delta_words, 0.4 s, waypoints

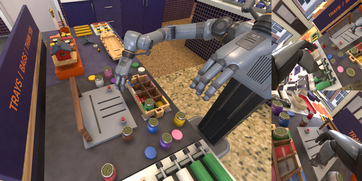R -51 487 509, -1 100 -1, -48 -1 -88, 68, tips 16 4 124, 27 89 125, 6 89 125, -13 40 66. L 215 245 266, 0 100 0, 91 0 43, 96, tips 17 13 122, 29 -106 123, 6 -107 125, -18 -107 121. Base. Camera 620, 0 73 69, 100 -1 0

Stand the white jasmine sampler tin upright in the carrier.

R left 122 down 4 away 82 cw 9 tipright 1 open 1t500501500i500500500m500500500r500500500 L right 0 B500500500
